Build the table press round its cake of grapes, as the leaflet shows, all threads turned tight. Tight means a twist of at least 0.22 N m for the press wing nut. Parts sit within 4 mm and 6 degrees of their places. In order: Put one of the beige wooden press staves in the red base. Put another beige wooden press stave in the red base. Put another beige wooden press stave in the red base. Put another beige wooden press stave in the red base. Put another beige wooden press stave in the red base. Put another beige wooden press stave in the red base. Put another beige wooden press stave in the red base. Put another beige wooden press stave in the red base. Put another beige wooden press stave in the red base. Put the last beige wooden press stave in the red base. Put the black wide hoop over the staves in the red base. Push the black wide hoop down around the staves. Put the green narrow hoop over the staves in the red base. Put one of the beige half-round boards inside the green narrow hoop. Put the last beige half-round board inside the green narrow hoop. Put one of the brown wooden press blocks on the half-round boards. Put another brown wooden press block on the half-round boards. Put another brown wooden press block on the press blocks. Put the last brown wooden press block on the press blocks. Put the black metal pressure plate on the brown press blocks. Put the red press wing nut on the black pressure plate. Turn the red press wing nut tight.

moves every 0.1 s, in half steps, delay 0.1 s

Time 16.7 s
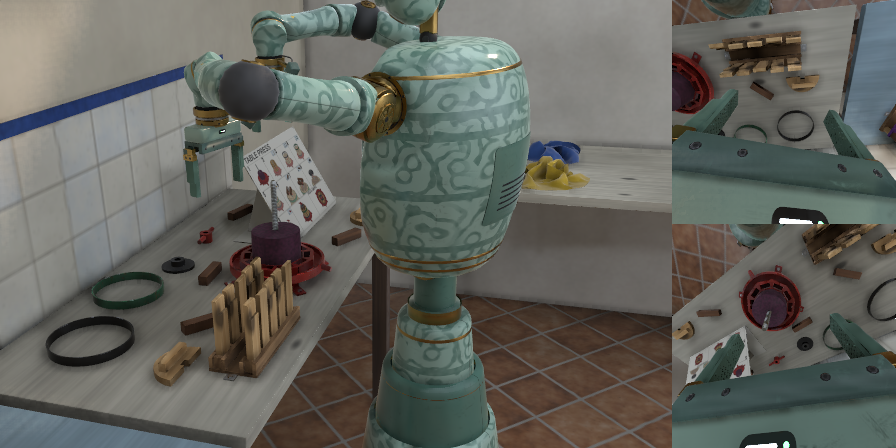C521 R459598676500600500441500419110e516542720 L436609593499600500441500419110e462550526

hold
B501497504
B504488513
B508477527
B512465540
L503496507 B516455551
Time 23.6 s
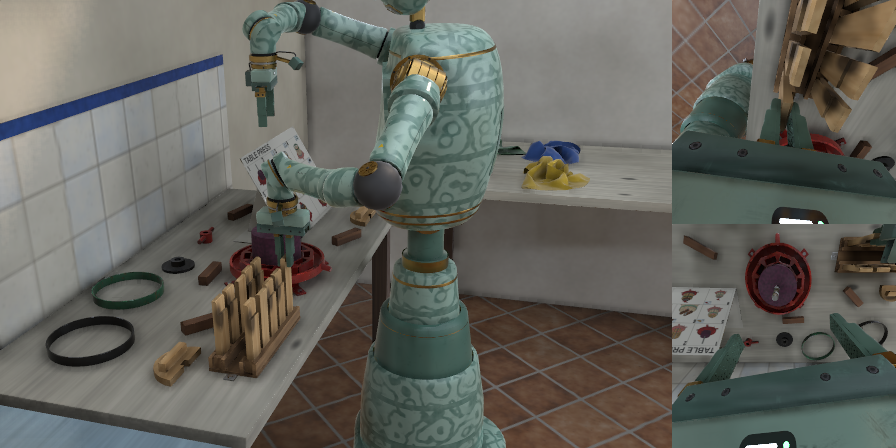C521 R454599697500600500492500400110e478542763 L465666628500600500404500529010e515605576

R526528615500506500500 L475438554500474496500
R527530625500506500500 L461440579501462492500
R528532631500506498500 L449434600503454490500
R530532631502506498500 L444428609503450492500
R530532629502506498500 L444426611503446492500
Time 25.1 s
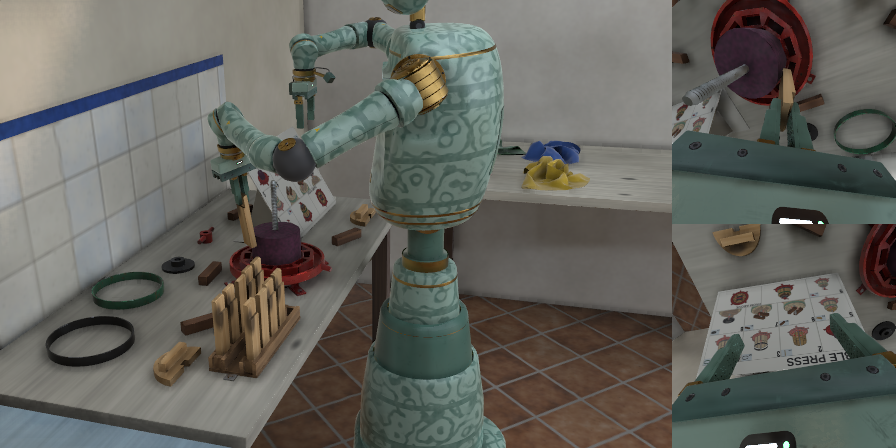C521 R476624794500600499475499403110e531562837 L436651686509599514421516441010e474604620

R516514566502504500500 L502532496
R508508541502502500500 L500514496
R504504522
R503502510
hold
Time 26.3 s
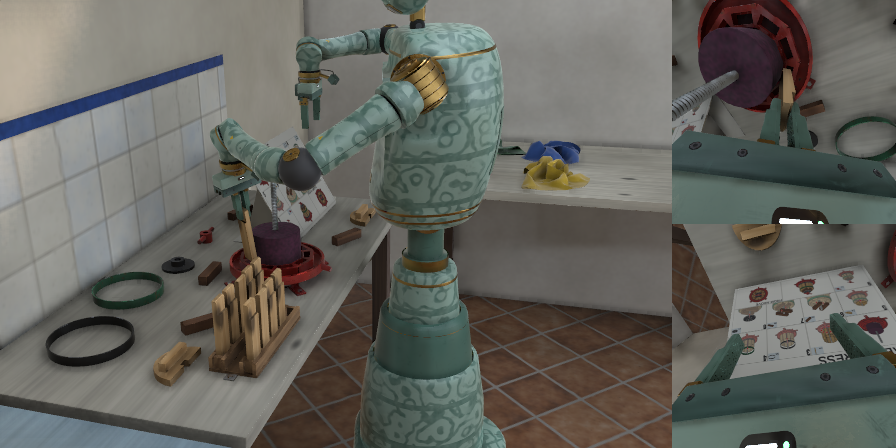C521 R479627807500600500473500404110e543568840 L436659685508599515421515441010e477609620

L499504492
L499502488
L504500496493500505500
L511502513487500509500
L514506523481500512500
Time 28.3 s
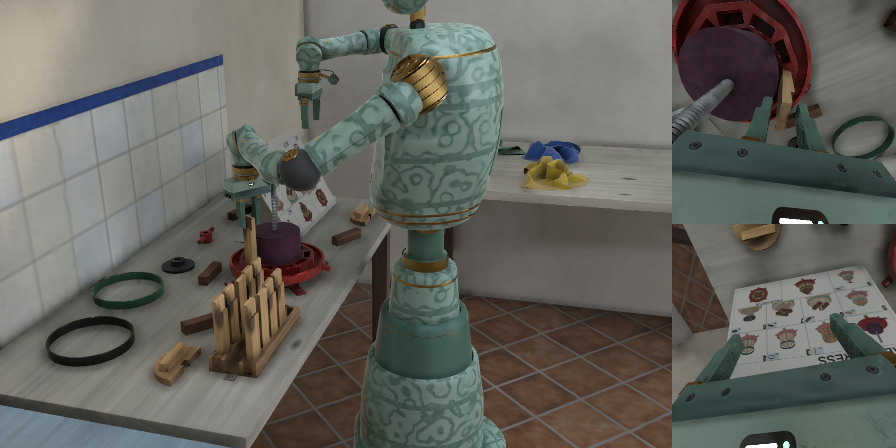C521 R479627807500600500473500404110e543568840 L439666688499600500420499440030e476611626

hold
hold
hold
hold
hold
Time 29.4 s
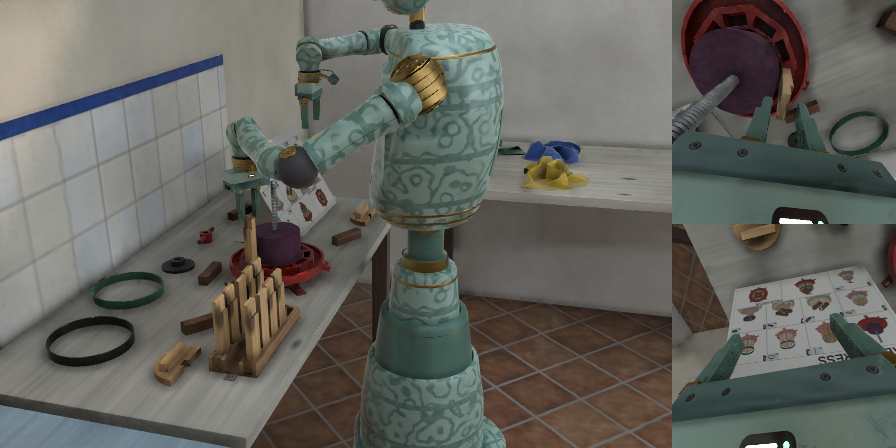C521 R479627807500600500473500404110e543568840 L439659688499600500419499441030e475609624

L511498427500536500500
L516510395500550498500
L519514375498560498500
L520516367498566500500e565506402
L520516367500568500500e573502406
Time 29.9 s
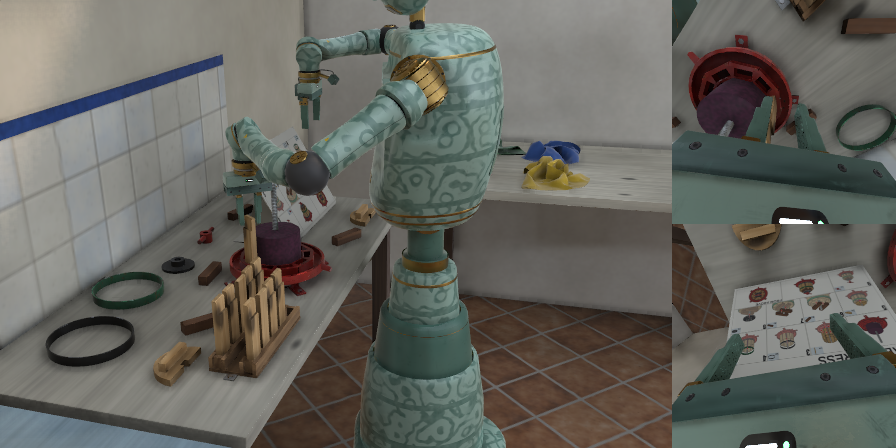C521 R479627807500600500473500404110e543568840 L442658666499600500404499473030e482608606

L519514375500562500500e570494418
L518514389498554500500
L511520419498540500500
L507528450500526500500
L504542478500514498500
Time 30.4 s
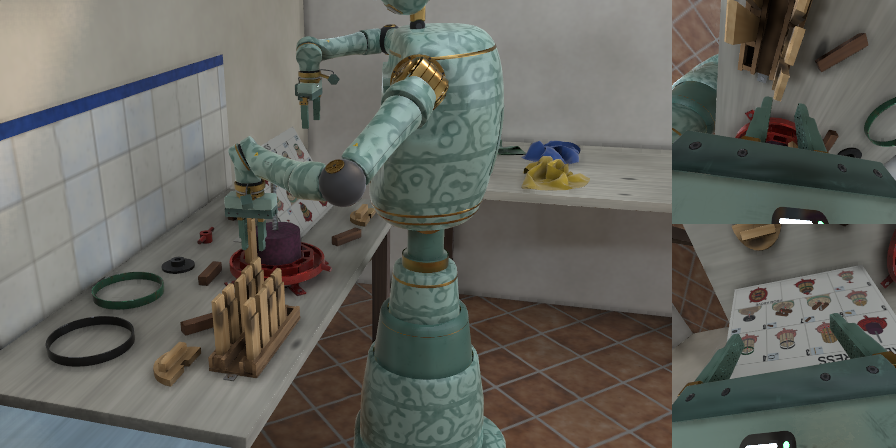C521 R479627807500600500473500404110e543568840 L447662636499600500403499524030e499607586

L501552492
L500542500
L500524500500500502470
L502508500
hold
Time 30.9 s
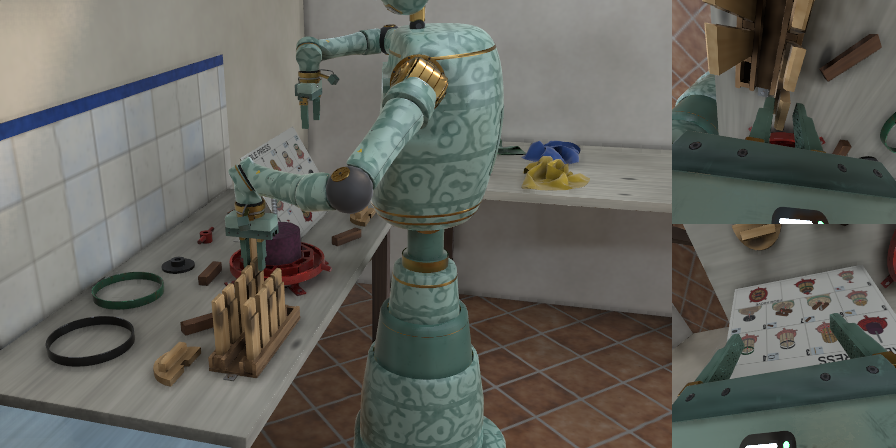C521 R479627807500600500473500404110e543568840 L447672633500600500405500530010e502610587

L500502500
hold
hold
L500480500
L500460500
L501446506500504500500
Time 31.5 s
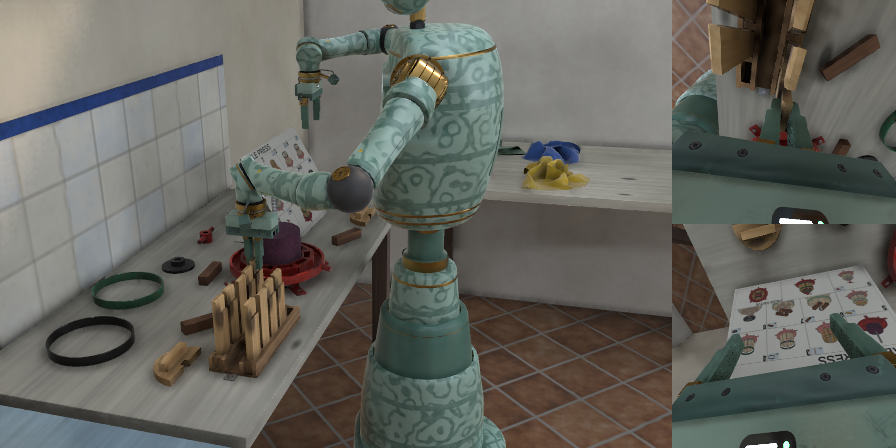C521 R479627807500600500473500404110e543568840 L447670633500600500405500530010e502610586

L507446517502512502500
L514458541504526504500
L520472566506542505500
L529476595510560505500
L536474612512570505500e474526542
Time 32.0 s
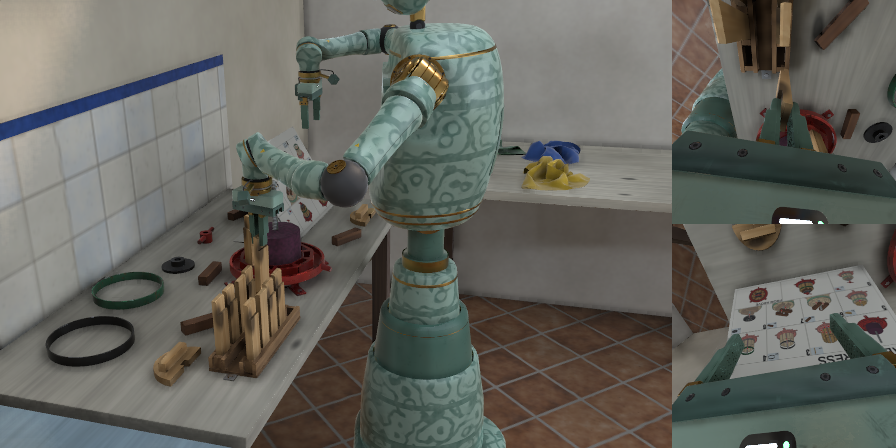C521 R479627807500600500473500404110e543568840 L450659644497600503414496552010e499607586

L539474618514576505500e469530551
L538474614514572505500e467526555
L532480593512558503500e471520550
L524488570508544501500
L516508542504528498500
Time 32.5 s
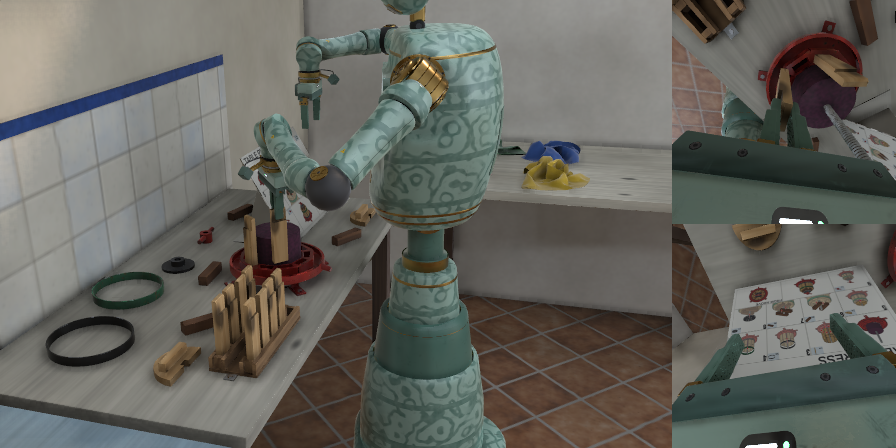C521 R479627807500600500473500404110e543568840 L459653672499599515460486590010e491613599

L508522521504514498500
L503524506502504500500
L500518500
hold
L500502500
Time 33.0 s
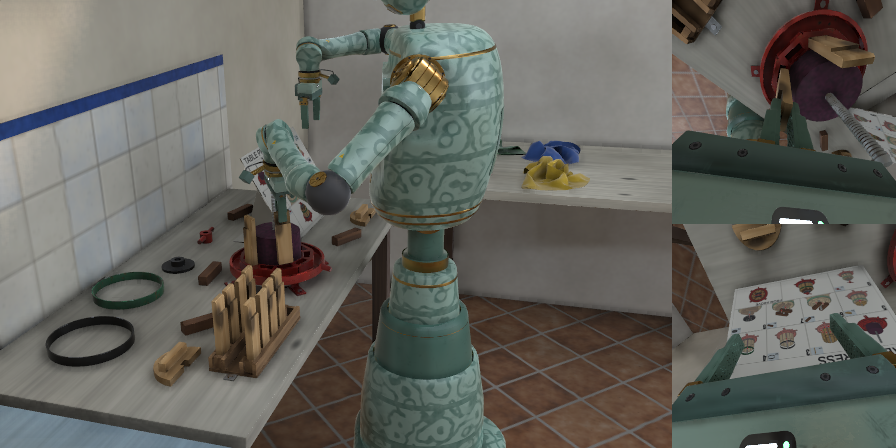C521 R479627807500600500473500404110e543568840 L461658676501599517469484594010e491617603

hold
hold
L502506502
L502512504
L500514504502500500500
L500508500
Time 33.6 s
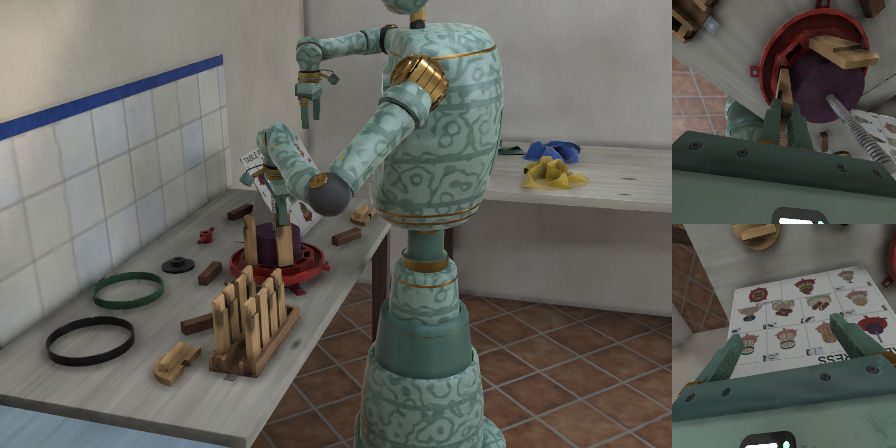C521 R479627807500600500473500404110e543568840 L461660677501599517469484594010e492618604

L499504494
L495502489498500500500
L494504497490498501500
L499506514482498500500
L502506526476498502500
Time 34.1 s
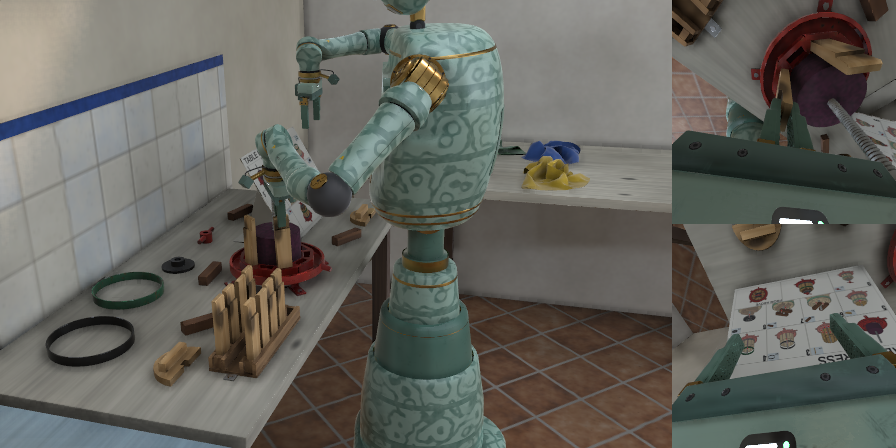C521 R479627807500600500473500404110e543568840 L460661677501599514468487594010e492618604

L503508528478500504500
L502504518486500503500
hold
hold
hold
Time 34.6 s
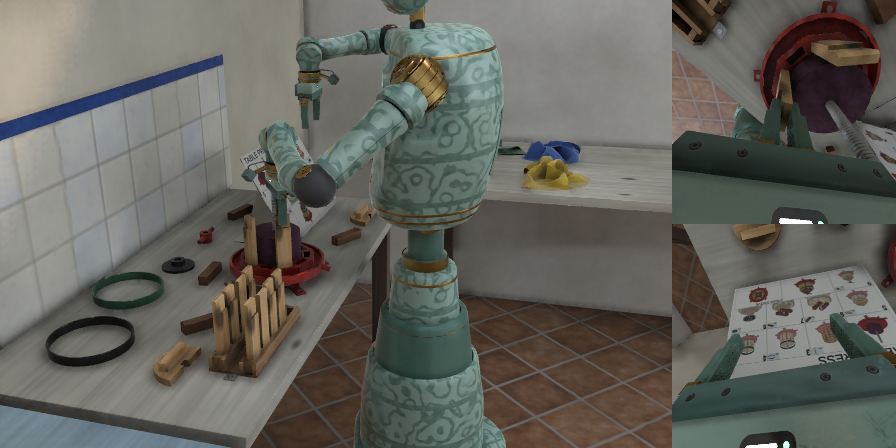C521 R479627807500600500473500404110e543568839 L460662681500600500468500595010e484616613

L502510500
L502518502
L502518502
L502512500500500500520
hold
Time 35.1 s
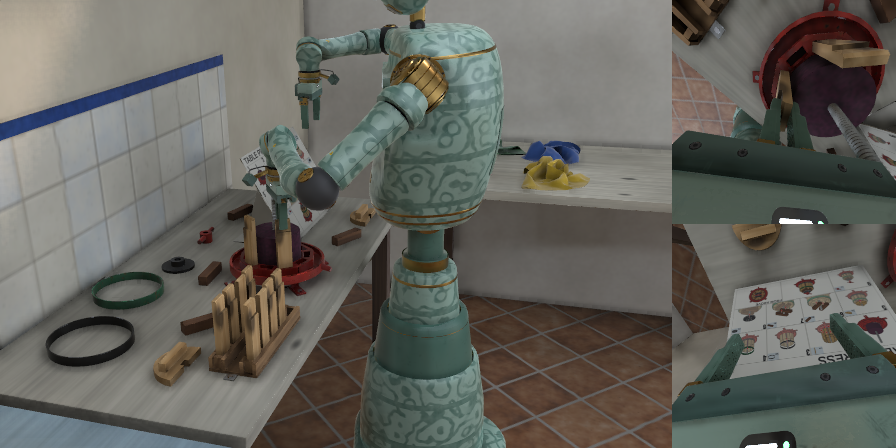C521 R479627807500600500473500404110e543568840 L460666681500600500468500595011e486618614

hold
hold
hold
hold
L500500500
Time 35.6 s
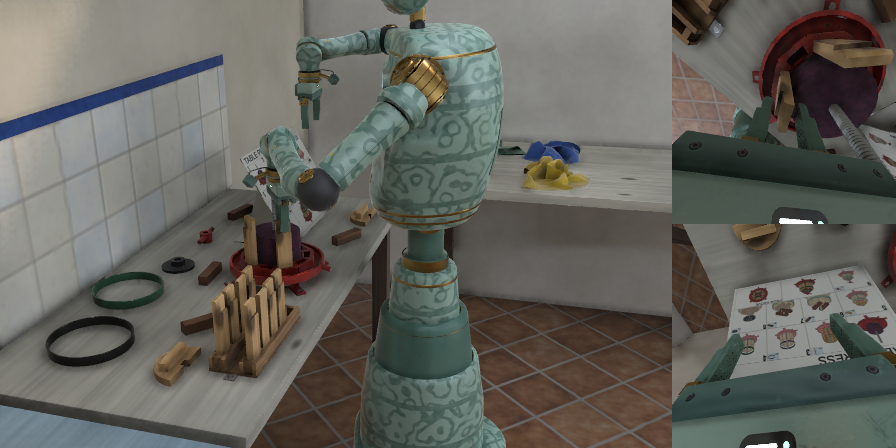C521 R479627807500600500473500404110e543568839 L461666681500600500468500595030e486618614

hold
hold
hold
hold
hold
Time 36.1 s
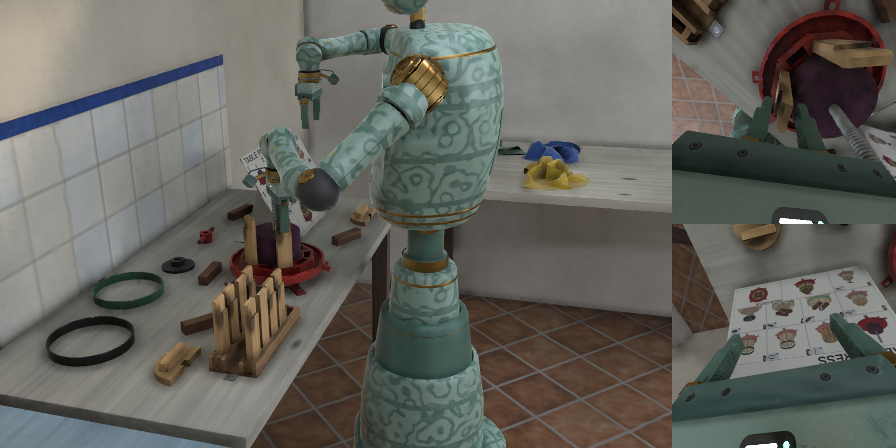C521 R479627807500600500473500404110e543568840 L460666681500600500468500595030e486618614

hold
L500496500e504504500
L502476500e494494499
L502456498
L497450490500496500500
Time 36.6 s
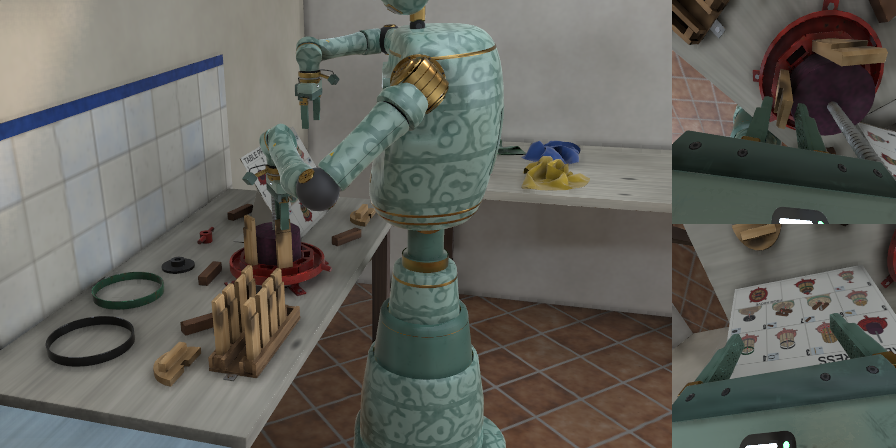C521 R479627807500600500473500404110e543568840 L461663681500600500468500595030e486618614

L494458477500490500500
L487474449500478500500
L477492418500464500500
L468502389500450498500e541482421
L464504372500442498500e552480416
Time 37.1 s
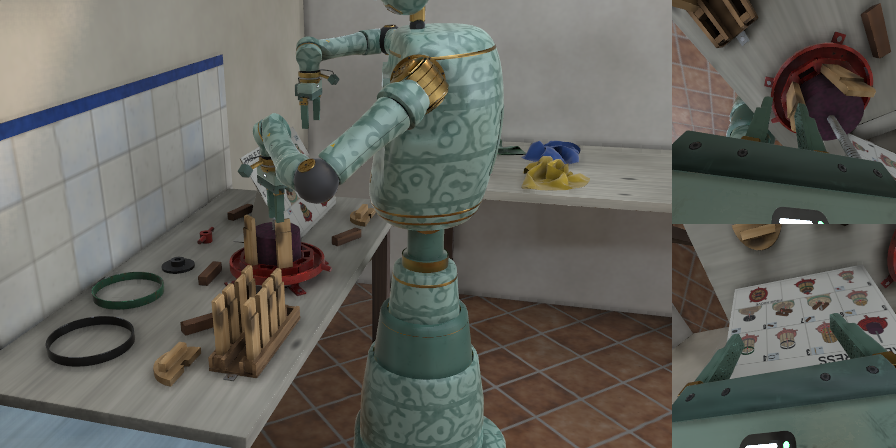C521 R479627807500600500473500404110e543568840 L457656668499600501449499586030e485611604

L462504364500438500500
L462504364498438500500
L462504370498440500500
L463506378498444500500
L472522407500458500500
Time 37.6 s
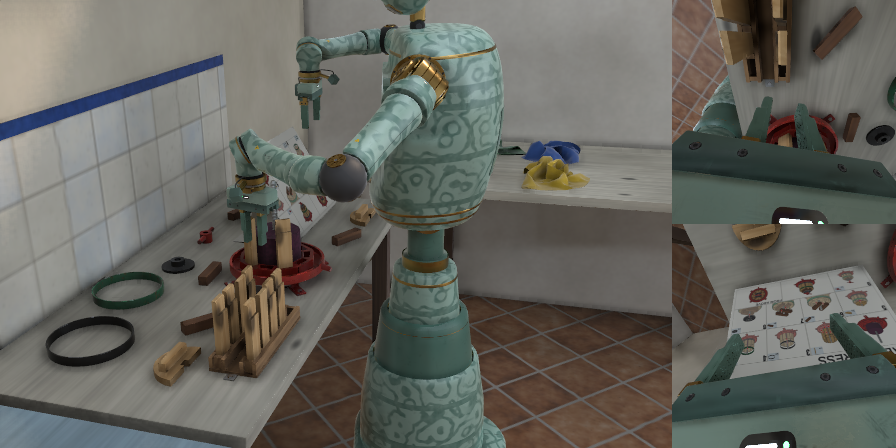C521 R479627807500600500473500404110e543568840 L447657633500600500411500546030e499604585

L484542438500474500500
L493560469498486500500
L497566492
L500552502500500502500
L502530502500502502470
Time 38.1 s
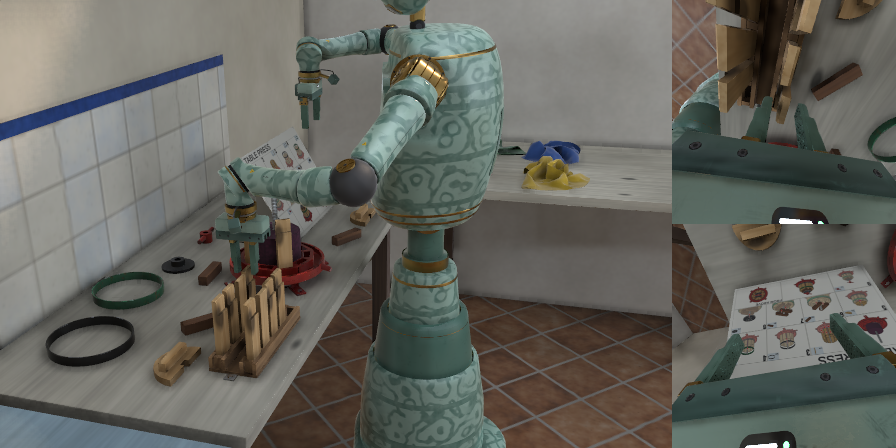C521 R479627807500600500473500404110e543568840 L443670621501600500404501529030e504605582

hold
L502504500
L500502500
hold
hold
L500480500
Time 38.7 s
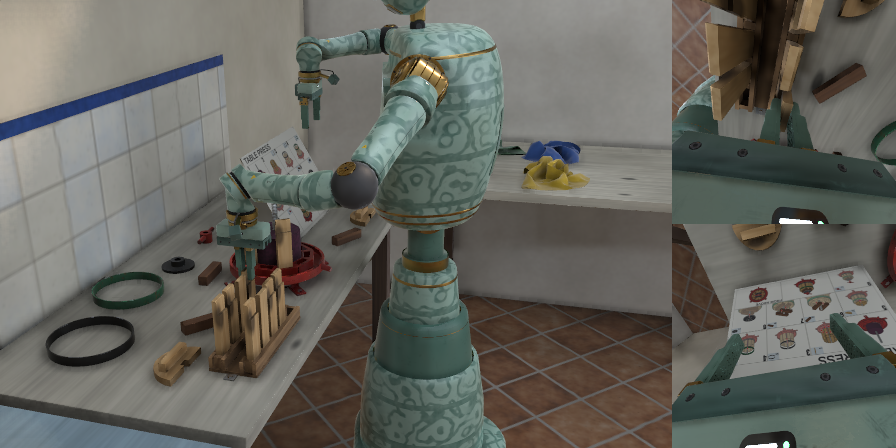C521 R479627807500600500473500404110e543568840 L443672621500600500405500530010e504607583

L500460500
L501446506500506500500
L503448514502512500500
L501462532502526502500
L499480552504542502500
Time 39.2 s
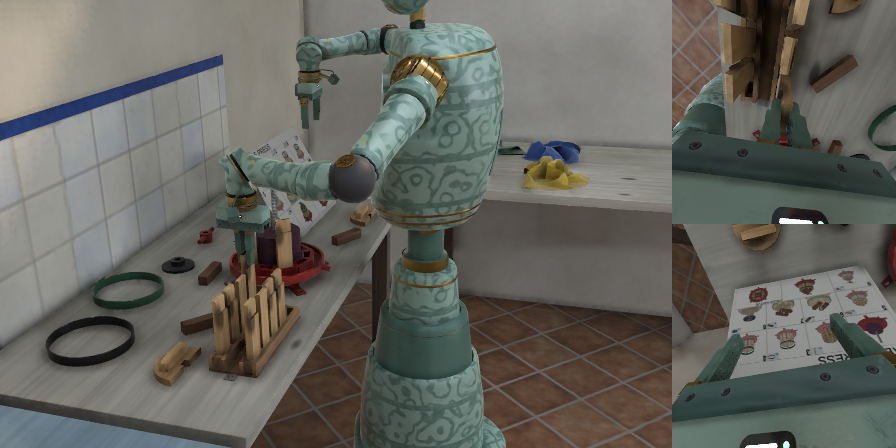C521 R479627807500600500473500404110e543568840 L444662623499600501407499536010e503603581

L501486574506560505500e479524528
L502484591508572505500
L503482599510578503500
L503480599510580503500
L505482597510580501500
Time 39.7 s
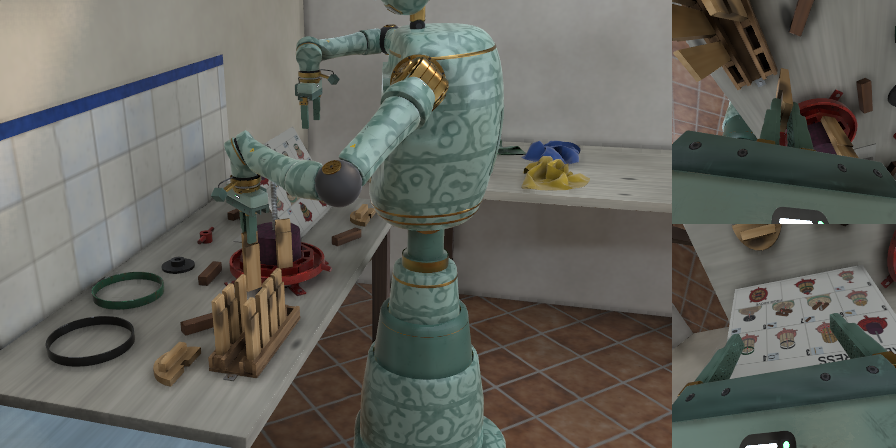C521 R479627807500600500473500404110e543568840 L444658645499600507444493583010e497608589

L505482599510580501500
L505482597508578499500
L506482593508576499500
L505486575506562497500
L505492555506546499500
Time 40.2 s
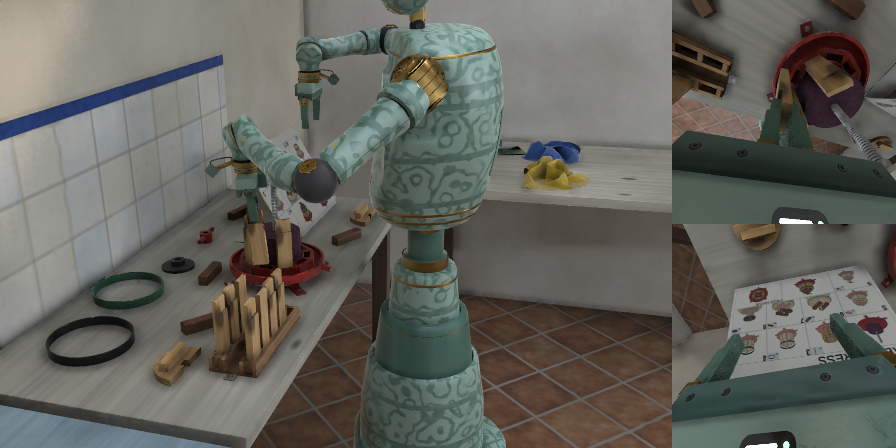C521 R479627807500600500473500404110e543568839 L445653670507599513511486598010e485611605

L503510532504528498500e495518536
L503526516502514500500
L501526506
L500518502
L500508500500500500500
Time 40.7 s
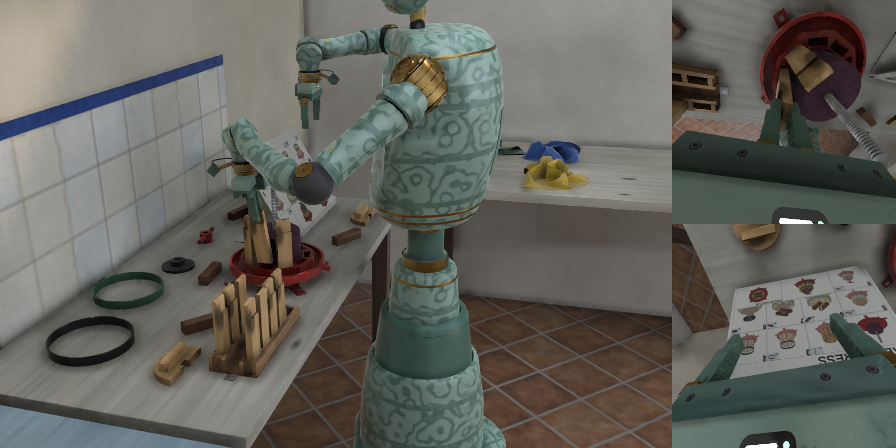C521 R479627807500600500473500404110e543568840 L445657677511599513529484594010e483614613

hold
hold
L504506502
L508512505
L508512505
L502506500
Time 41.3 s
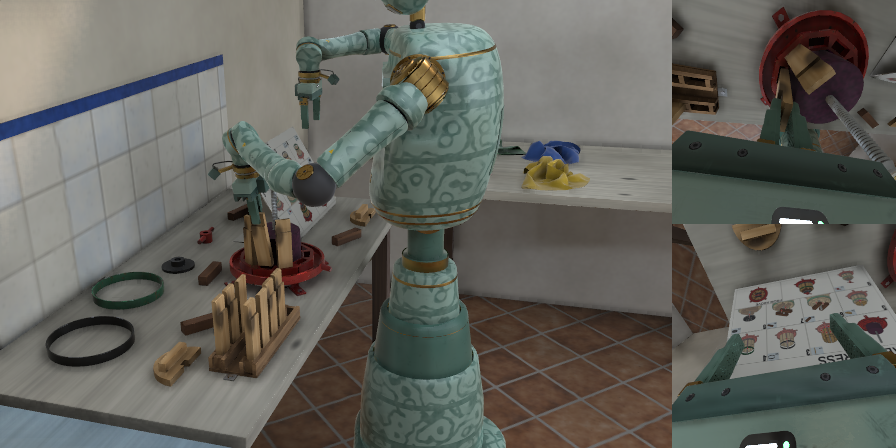C521 R479627807500600500473500404110e543568840 L446660677511599513529484594010e484616614

L492502495
L489500493498500500500
L498502502493500505500
L509504513487500513500
L516506520482500516500
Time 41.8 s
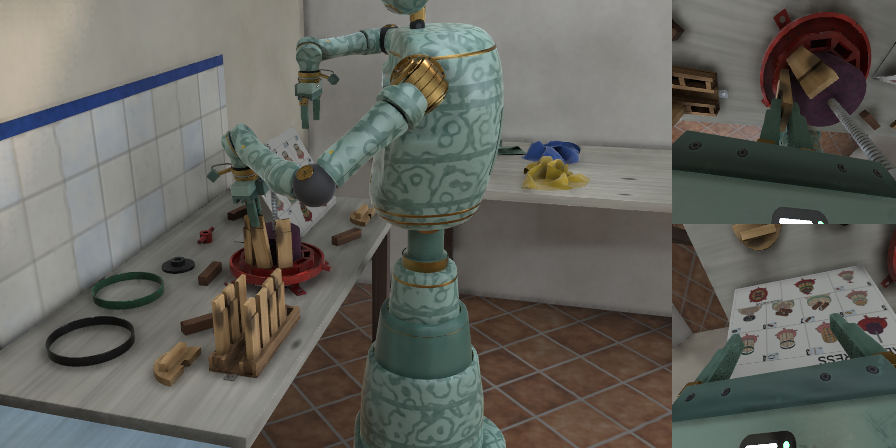C521 R479627807500600500473500404110e543568839 L445661677510599511529486595010e484616614

L518506520482500516500
L513504513489500511500
hold
L502500500
hold
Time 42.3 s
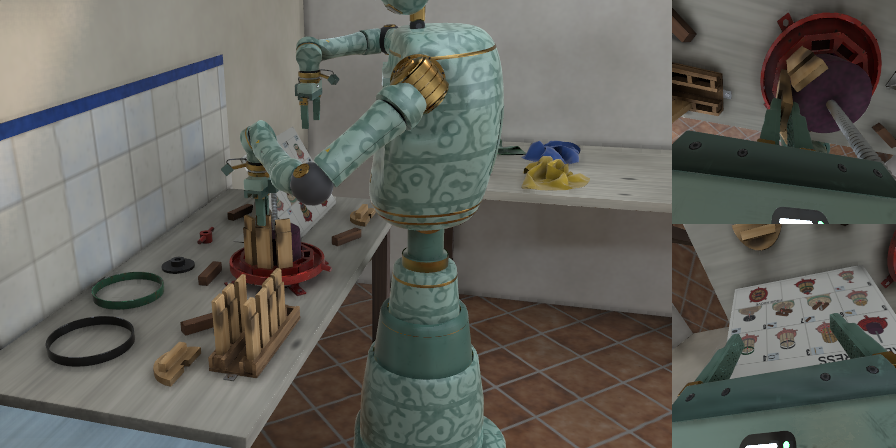C521 R479627807500600500473500404110e543568840 L448662681499600499530501595010e483616618

hold
hold
L502510500
L502518500
L502518500
L500512500500500500520
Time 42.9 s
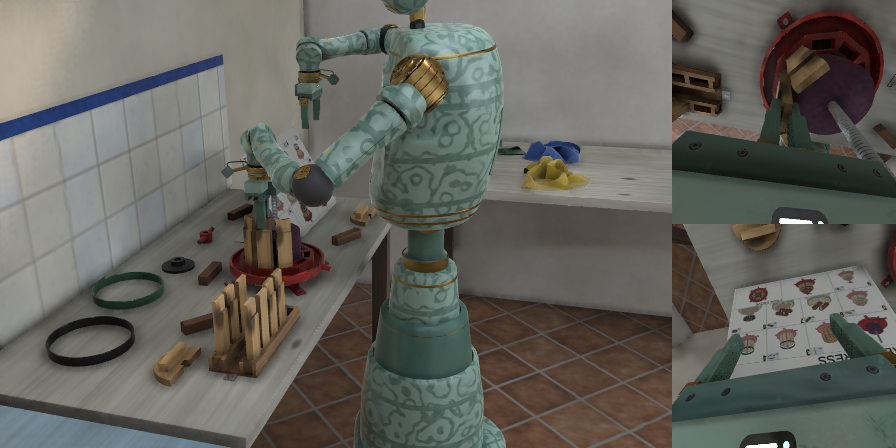C521 R479627807500600500473500404110e543568840 L449664681500600500530501595010e484618618

hold
hold
hold
hold
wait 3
L502478500
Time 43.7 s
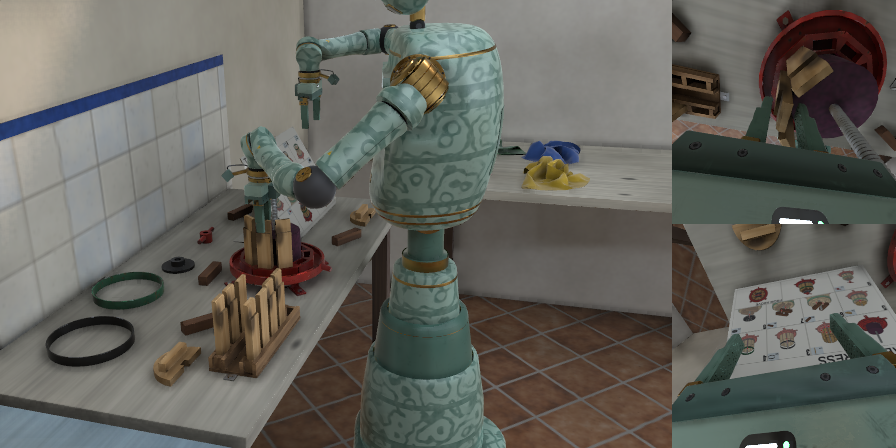C521 R479627807500600500473500404110e543568840 L449666681500600500530501595030e484618618

L502456498
L501448492500494500500
L504456480500486500500
L508474457500470498500
L514492431500454498500e524490438
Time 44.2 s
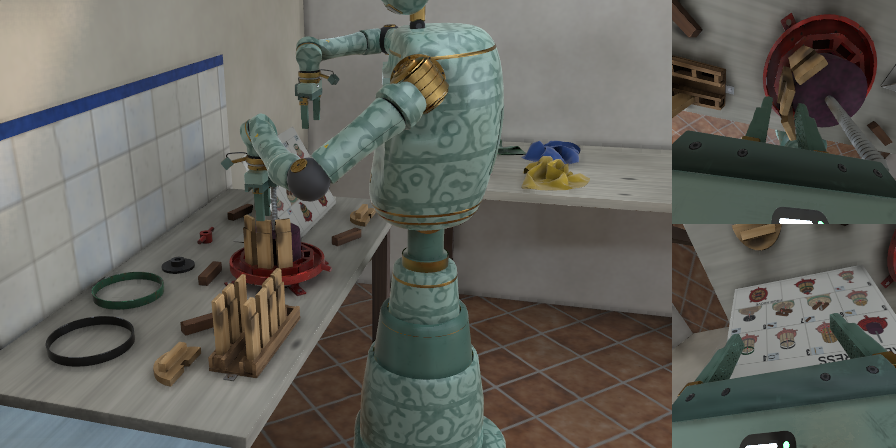C521 R479627807500600500473500404110e543568840 L449657679499600500525501597030e481613615

L519502403500434498500
L522504388500422500500
L523502378500416500500
L521502377500414498500
L521504375498412498500
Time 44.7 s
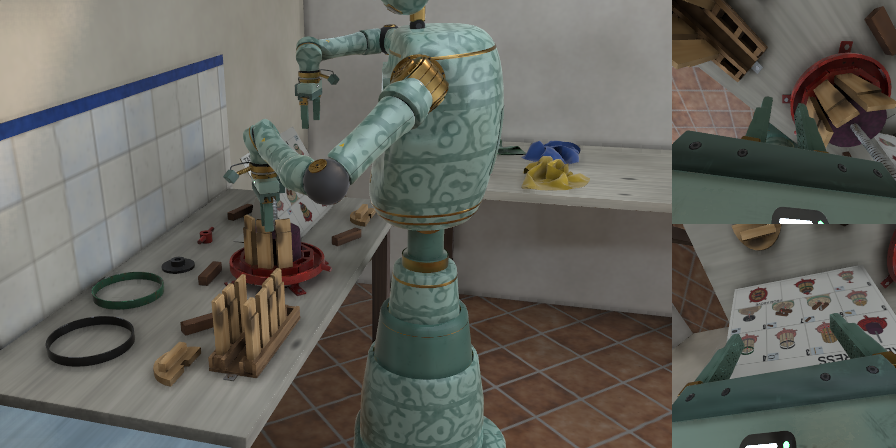C521 R479627807500600500473500404110e543568839 L454656654499600500466499594030e492608593

L523504380498416498500
L523504384500420498500
L519506399500430500500
L513524423498446500500
L509544449498462500500
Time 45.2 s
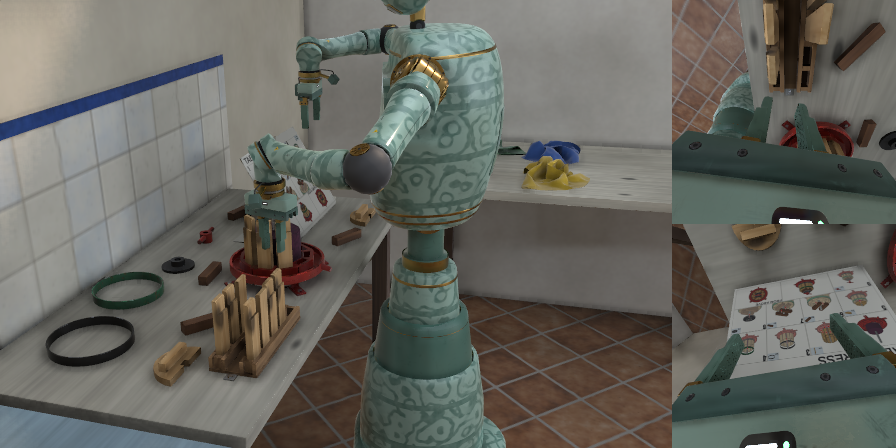C521 R479627807500600500473500404110e543568840 L459657623500600501411500546030e511595573

L505560472500480500500
L501564490500494500500
L502550500
L502528502500500500470
L502512500
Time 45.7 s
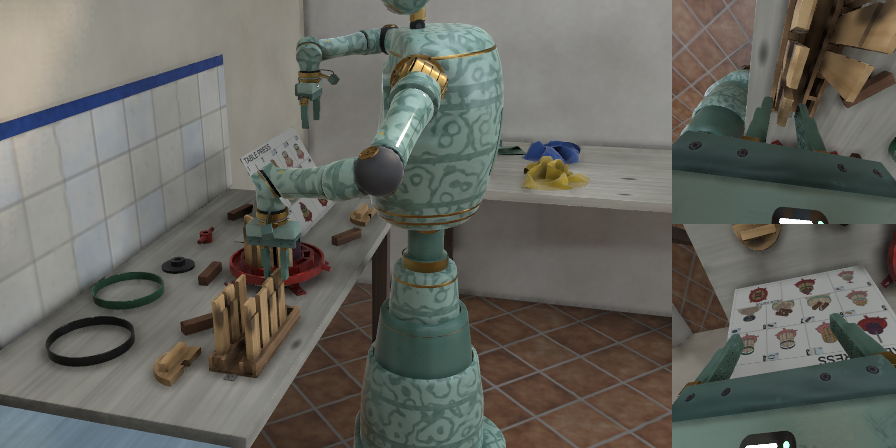C521 R479627807500600500473500404110e543568840 L460671616500600500404500529030e515597572

L500502500
hold
L500502500
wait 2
L502478500
L502450500
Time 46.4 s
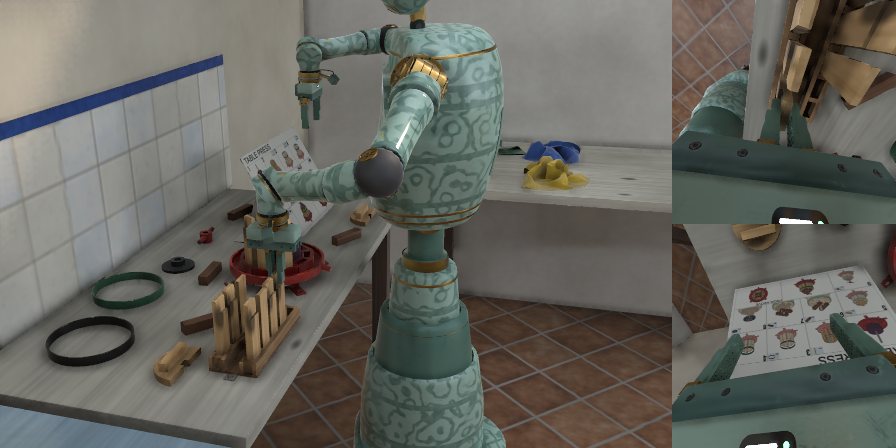C521 R479627807500600500473500404110e543568840 L460672616500600500404500529010e515598573

L503416508500498500500
L506398523
L513398553502494502500
L520408584504492502500
L526426609504490504500
